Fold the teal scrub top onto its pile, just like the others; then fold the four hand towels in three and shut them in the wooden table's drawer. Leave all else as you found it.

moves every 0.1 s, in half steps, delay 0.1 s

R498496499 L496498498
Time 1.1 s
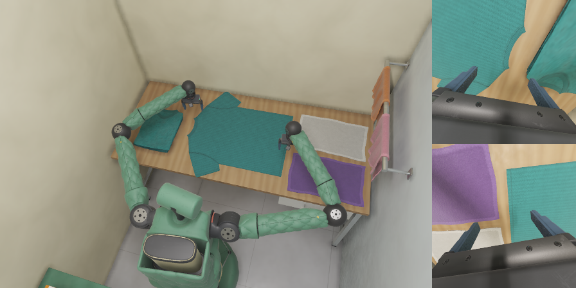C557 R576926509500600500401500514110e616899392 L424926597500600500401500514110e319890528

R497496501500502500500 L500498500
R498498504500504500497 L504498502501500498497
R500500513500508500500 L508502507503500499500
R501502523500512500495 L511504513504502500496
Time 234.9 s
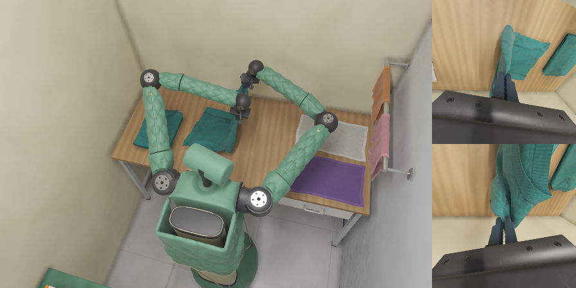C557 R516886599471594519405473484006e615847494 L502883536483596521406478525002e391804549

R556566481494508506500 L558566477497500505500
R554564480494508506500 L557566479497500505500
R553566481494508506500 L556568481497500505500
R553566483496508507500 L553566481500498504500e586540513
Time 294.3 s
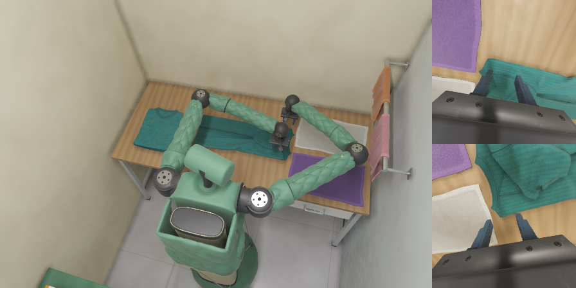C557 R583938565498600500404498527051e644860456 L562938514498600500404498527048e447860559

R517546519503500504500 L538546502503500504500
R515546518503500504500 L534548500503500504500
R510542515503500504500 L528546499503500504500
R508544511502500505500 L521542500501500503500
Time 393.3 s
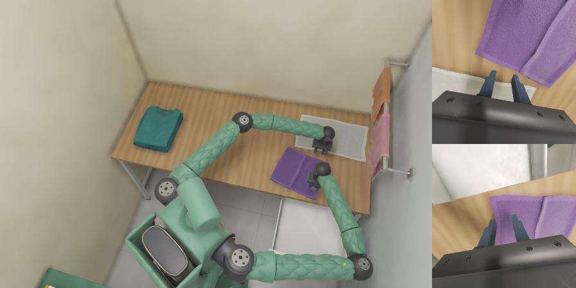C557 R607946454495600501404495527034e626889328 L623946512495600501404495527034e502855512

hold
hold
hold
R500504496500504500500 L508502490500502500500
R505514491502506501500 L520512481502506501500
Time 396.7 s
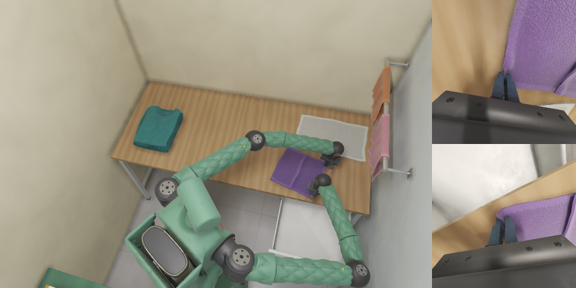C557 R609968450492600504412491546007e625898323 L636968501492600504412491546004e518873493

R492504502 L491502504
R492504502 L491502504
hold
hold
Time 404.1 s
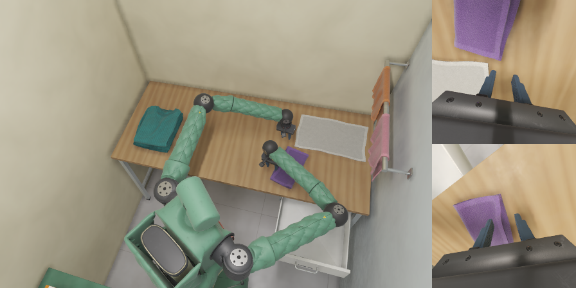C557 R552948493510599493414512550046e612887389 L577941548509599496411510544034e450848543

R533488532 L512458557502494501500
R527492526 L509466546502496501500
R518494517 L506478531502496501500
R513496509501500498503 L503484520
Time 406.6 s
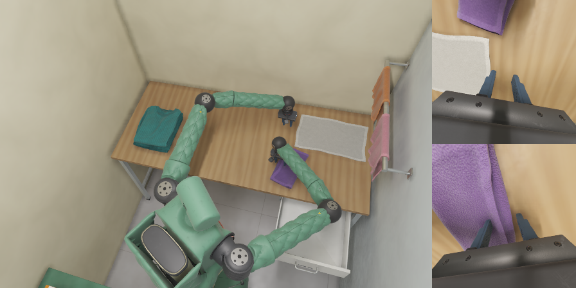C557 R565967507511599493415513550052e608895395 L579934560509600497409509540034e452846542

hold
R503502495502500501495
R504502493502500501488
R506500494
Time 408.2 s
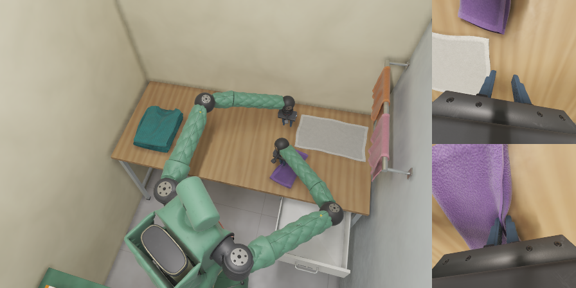C557 R569967505511599494415512551009e610894392 L579934560509600497409509540034e452847542

R507504492500500500495
hold
hold
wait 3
R503498495
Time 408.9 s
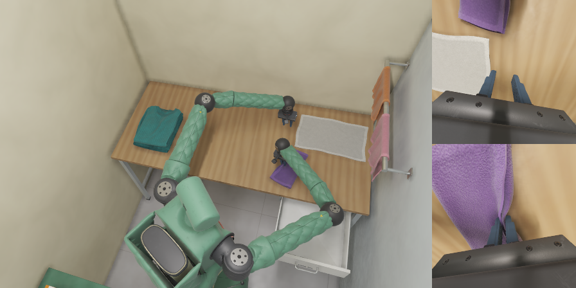C557 R570967505511599494415512551009e610894391 L579934560509600497409509540034e452847542

R503490495
R507476492
R509460491500498500500
R513448489
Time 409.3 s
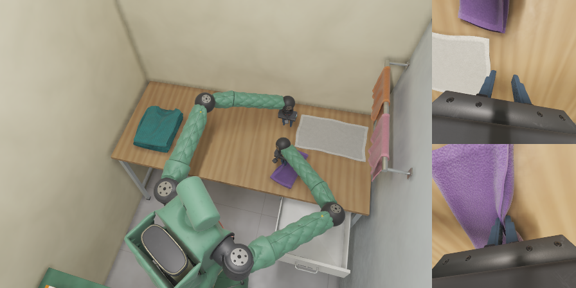C557 R571962504511599494414512550008e611892390 L579934560509600497409509540034e452847542

R516440488
R518440487500498500500
R522440485
R527440480500496500500
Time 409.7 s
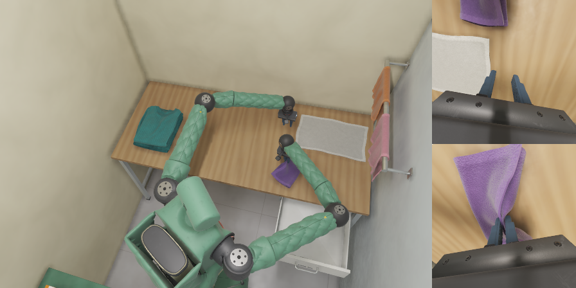C557 R576950502511599494414512549008e614885386 L579934560509600497409509540034e452846542

R530436475501494503500
R533436468501494503500
R539434462501494503500
R542434457501494503500
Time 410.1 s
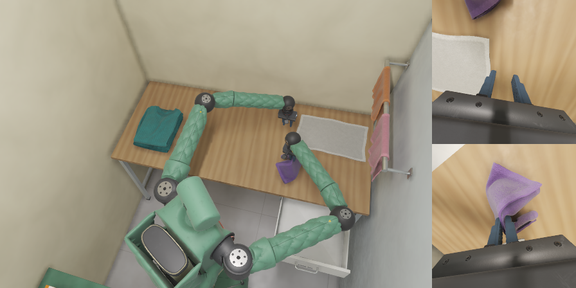C557 R584935495509600496411510545008e619878378 L579934560509600497409509540034e452846542

R541440459
R532452467502496501500
R519470478
R510484490
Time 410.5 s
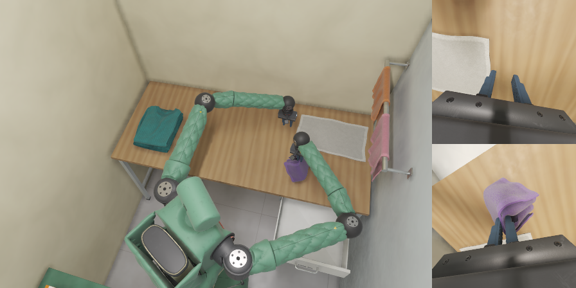C557 R590927489508600497410509544008e622874369 L579934559509600497409509540034e452846542

hold
hold
R496498498500498500500
hold
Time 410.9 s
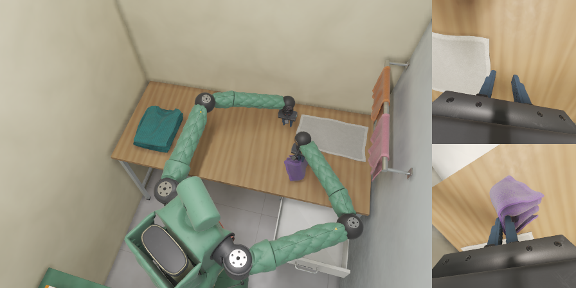C557 R591926489508600496410509543008e622874369 L579934560509600497409509540034e452846542

R499496497
hold
hold
hold
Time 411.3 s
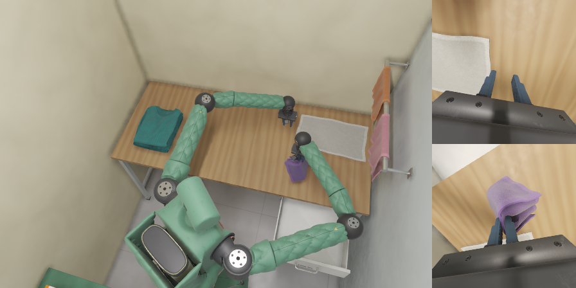C557 R591926489508600496410509543008e622874369 L579934559509600497409509540034e452846542

hold
hold
hold
hold
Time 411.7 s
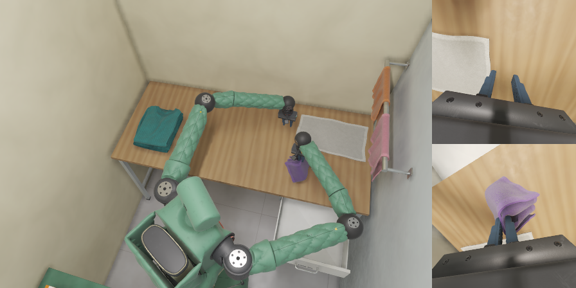C557 R591926489508600496410509543008e622874369 L579934560509600497409509540034e452846542

hold
hold
hold
hold
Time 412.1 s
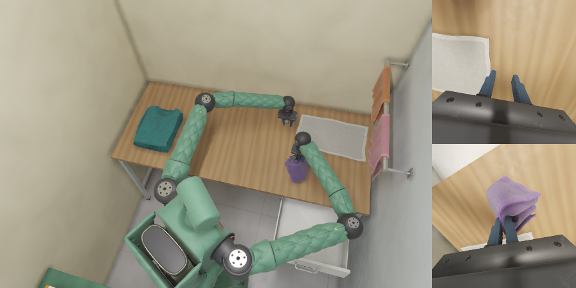C557 R591926489508600496410509543008e622874369 L579934560509600497409509540034e452846542

hold
hold
hold
hold
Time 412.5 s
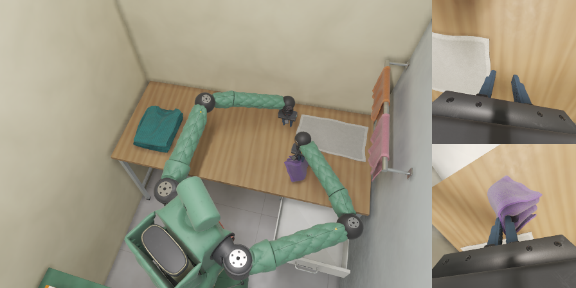C557 R591926489508600496410509543008e622874369 L579934560509600497409509540034e452846542

hold
hold
hold
hold
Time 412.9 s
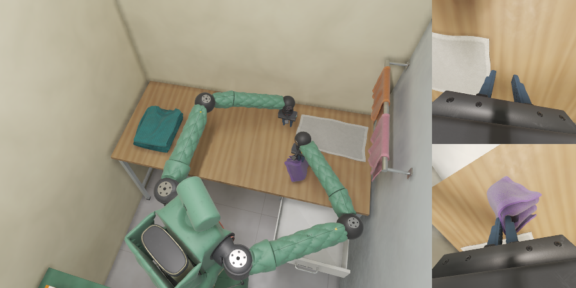C557 R591926489508600496410509543008e622874369 L579934560509600497409509540034e452846542

hold
hold
L495496497501502498500
L489494494502506496500
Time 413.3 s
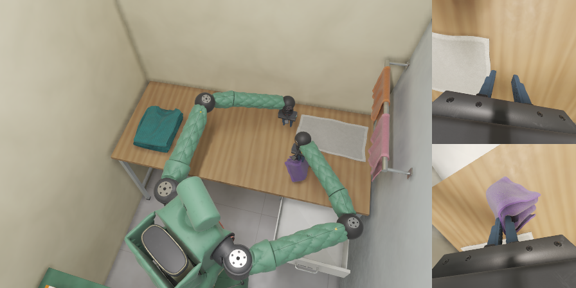C557 R591926489508600496410509543008e622874369 L579934559509600497409510541034e451846542

L481492492503510495500
L474490488502514492500
L466488484501520489500e471506511
L459488480502524488503
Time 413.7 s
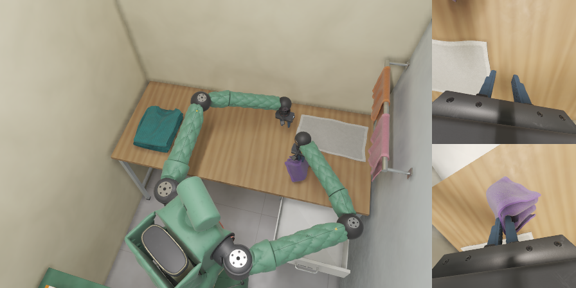C557 R591926489508600496410509543008e622873369 L573932557516599498416515552034e443845544

L453486477503528486500
L451488473504530484500
L455488471504530484500
L459490471504530484500e450518512
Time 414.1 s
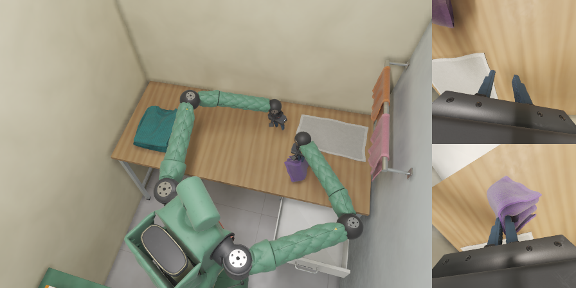C557 R591926489508600496410509543008e622873369 L564930552525597497430521568037e426846548

L463490468504532484500e454516509
L469490465502532483500
L475492463501532485503
L481494464503530486500
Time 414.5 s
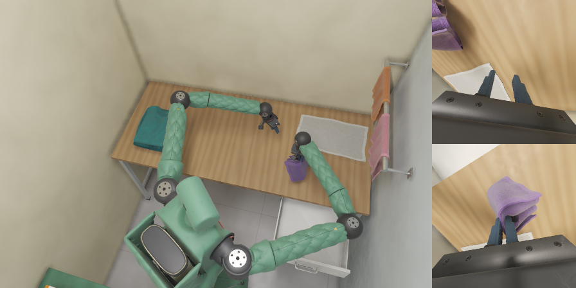C557 R591926489508600496410509543008e622874369 L557929544537593491454526585040e413849550

L489494462506528485500
L493496459507530483500
L495496459510528482500
L497496460511526483500e495514502
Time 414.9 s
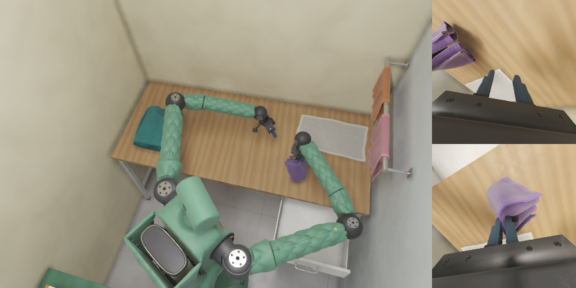C557 R591926489508600496410509543008e622874369 L555929537545589489474525593040e407853550

L498496458513524484500e495510502
L497498460514524483500e499516502
L496500457512526482500
L496502457511526483500
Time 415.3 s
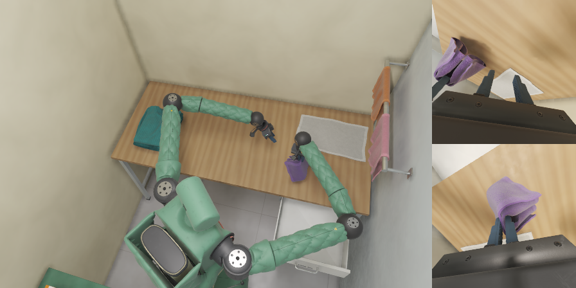C557 R591926489508600496410509543008e622873369 L555929528554584488495517598040e403854551

L497504455511526483500
L498500453513526484500
L497502455513524484500
L497504460510522485500
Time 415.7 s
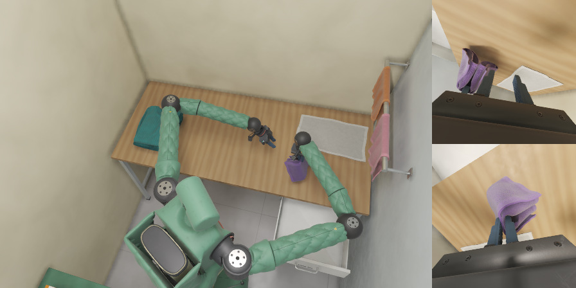C557 R591926489508600496410509543008e622873369 L555930519560578485515507599040e400858551

L498502467508518489500e506512501
L499500472508514490500
L500500479504508493500
L500500487502504496500
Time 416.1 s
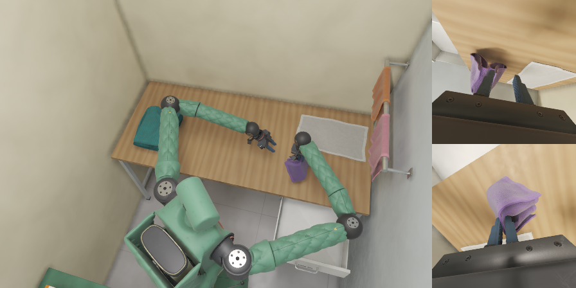C557 R591926489508600496410509543008e622874369 L554931514564574482526501597040e399859551

hold
L500496496500502500500
hold
hold
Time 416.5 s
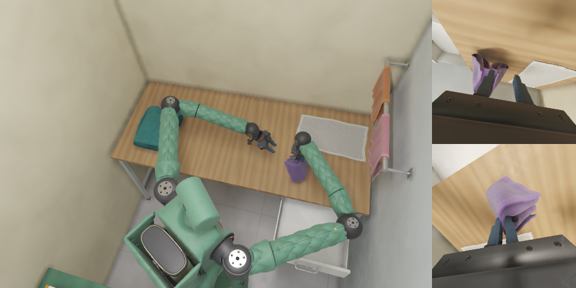C557 R591926489508600496410509543008e622874369 L555931513564574481527500596040e399860551

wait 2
R502500496
R506502497500498500500
R512508495500496500500
R517514493
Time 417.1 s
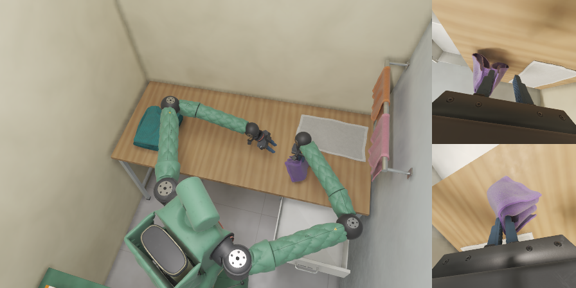C557 R592928489508600496410509542008e622874369 L555931513564574482527500596040e399860551

R519520494500496500500
R519522494
R514522496500496500500
R510522499500494500500
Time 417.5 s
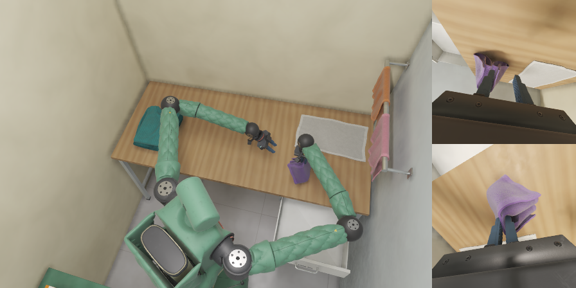C557 R596934488508600496409509540008e622877367 L555931513564574482527500596040e399860551

R505524498500494500500
R504524497500494500500
R501526498501494498500
R498526499499496497500
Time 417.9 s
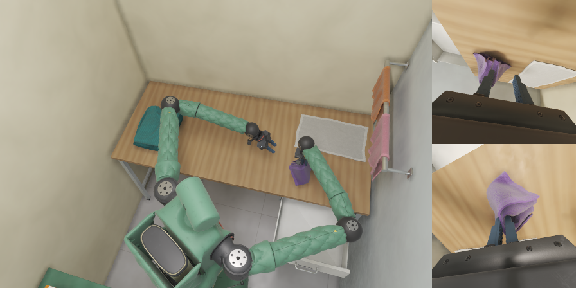C557 R597940489509600496407510537008e622879367 L555931513564574482527500596040e399860551

R496530500499496497500
R493528501499496497500
R493528501499496497500
R491524500499496497500
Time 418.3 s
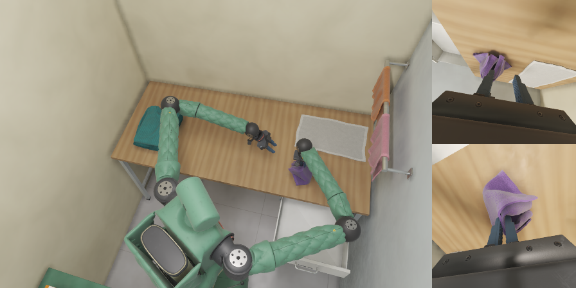C557 R596947489511599496407512535008e621882369 L555931514564574482527500596040e399860551

R494518499
R494508499500496500500
R496502498
hold
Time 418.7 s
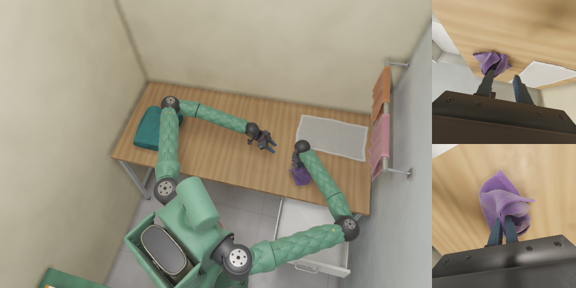C557 R595949490511599496406512533008e621884369 L555931513564574482527500596040e399860551

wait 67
L499498497500498500500
L499498497497496501500
L500498496495494502500
L500496496493494501500
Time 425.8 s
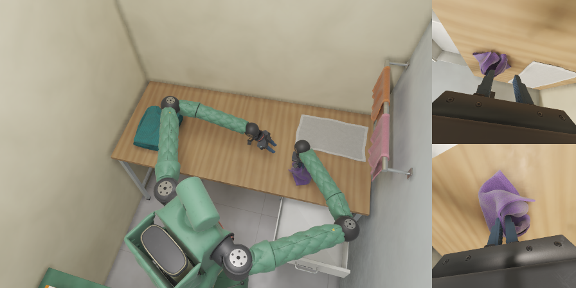C557 R595949490511599496406512533008e621884369 L555931513565574481524503597040e399860551

R501498498502500501500 L500496496490492501500
R502496496501500503500 L499498497489488503500
R502496496501498503500 L499500497489488503500
R500496496501498503500 L499498497487486502500
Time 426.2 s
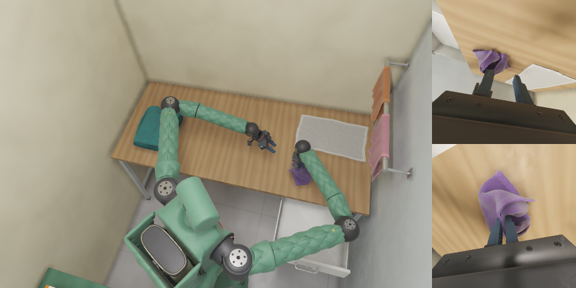C557 R595949490510599496406510533008e621884369 L555931514565573481516512598040e399861551

L499498497483484502500
R499496497503500504500 L499498497482482504500
L501500498481480506500
R502498496502498505500 L502500496479480505500e511506501
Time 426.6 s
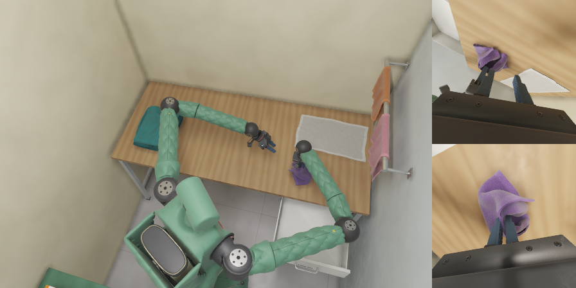C557 R595949490508600497406508534008e621884368 L555932514566573480503524597040e398862551

R502496496502498505500 L502500496477478504500
R502496496502500505500 L501498498475476504500
R501494498503500504500 L499500497475474504500
R499496497503498504500 L499500497475474504500
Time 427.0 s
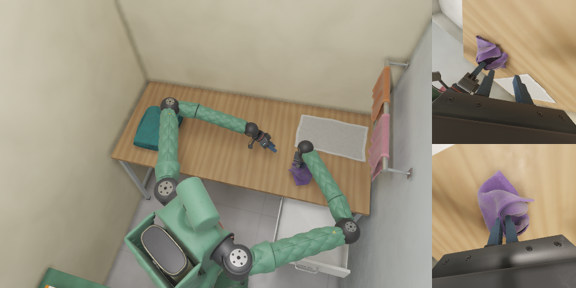C557 R596948489504600498406505534008e622885367 L555932514567571478485542590040e397863551

R499496497502498505500 L500500496475476504500
R500498496502500505500 L502502496475476504500
R502498496503500506500 L502502496474474506500e511510501
R501496498503498506500 L502502496474474506500
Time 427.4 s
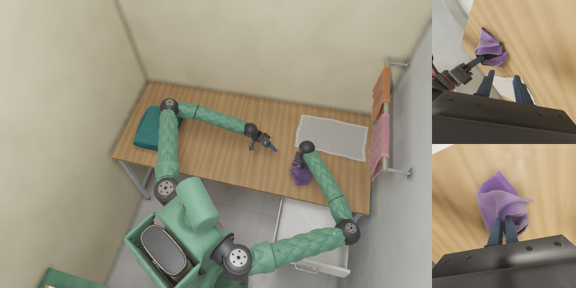C557 R596949489500600500406500534008e622886365 L555933514569568477465559573040e397865551

R499496497502500505500 L502500496475476504497
R499496497502500505500 L501502498475476504500
R499496497503500506500 L501502498475476504500
L502504496477474505500e515504501
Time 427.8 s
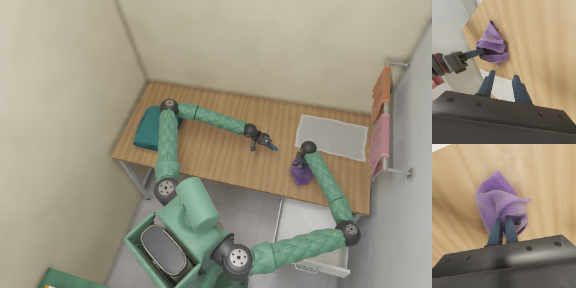C557 R596948489497600501406496534008e622887364 L556934514571566477452570552037e396867551

R502498496502500505500 L500504496477474505500
R502496496503498506500 L500502496475474504500
R500500496503500506500 L500504496472474505500
R499496497502500505500 L502502496474476506500
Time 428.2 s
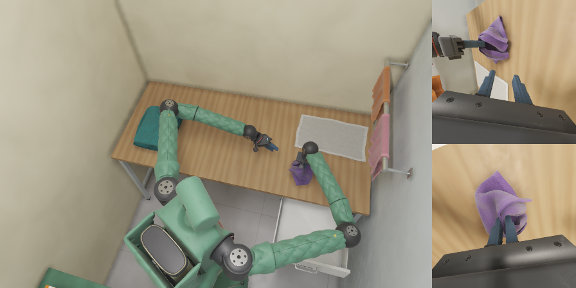C557 R596948489493600502406493534008e622888363 L556936514573565479441576527037e396868551

R499496497502500505500 L502504496475476504500
R501496498503500504500 L502504496475478504500
R501496498503500504500 L503502495472480505500e511512501
R499496497502500505500 L503504495469480506500
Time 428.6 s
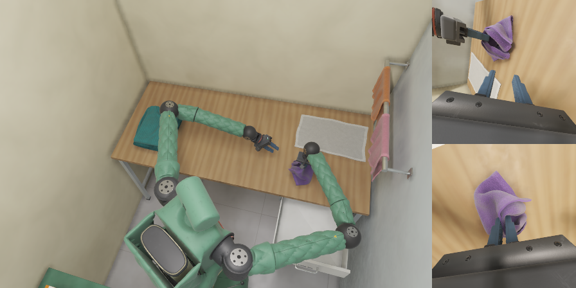C557 R596948489491600503406490534008e622888362 L556937514574563478436577504037e395870551

R499496497502500505500 L506506494472478505500
R499498497503500506500 L507506495472478505500
L507504495470480504500
R499498497503500504500 L508506493469480506500
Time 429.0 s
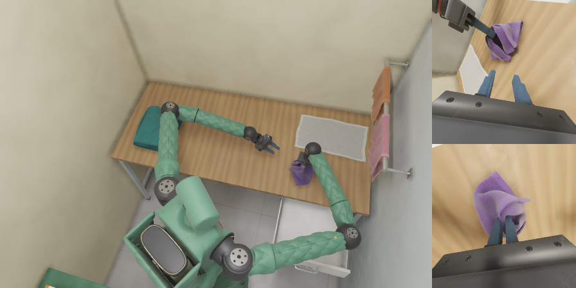C557 R596948489488599504407487534008e622889361 L558939514576561476435572477037e396873551

R499498497502500505500 L508506493471480507500e522512501
R499498497502500505500 L511504492472480505500
R499496497502500505500 L513506493472478505500
R499496497503500504500 L513508493472478505500
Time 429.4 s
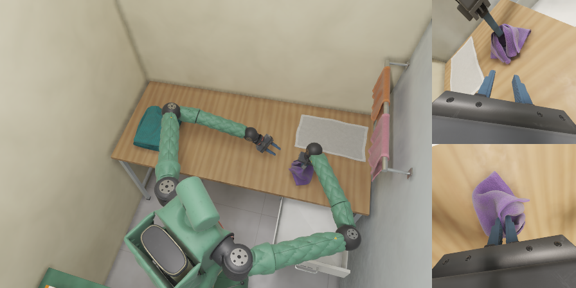C557 R596948489485599505407484534008e622890361 L560941513577558474437561452037e398875551

R499498497503500504500 L513508493470478504500
R499496497502500505500 L513508493470480504500
R499496497503500506500 L513508493472480505500
L515508493472480505500
